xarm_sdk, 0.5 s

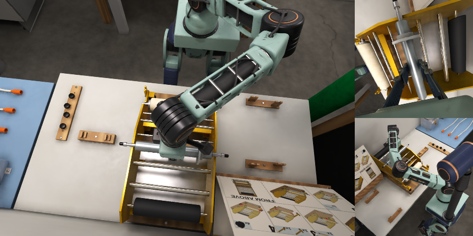R 578 -55 224, 0 0 -100, 100 -1 0, 31. Base. Camera 699 -42 871, -33 -2 -94, -10 100 1
arm.set_servo_cartesian([578.2, -55.2, 223.8, 179.8, 0.0, 89.5])
arm.set_gripper_position(193)
base.move(0.0, 0.0, 0.0)

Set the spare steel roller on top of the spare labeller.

arm.set_servo_cartesian([578.0, -55.1, 223.8, 179.9, 0.0, 89.5])
arm.set_gripper_position(280)
base.move(0.1, 0.0, 0.0)
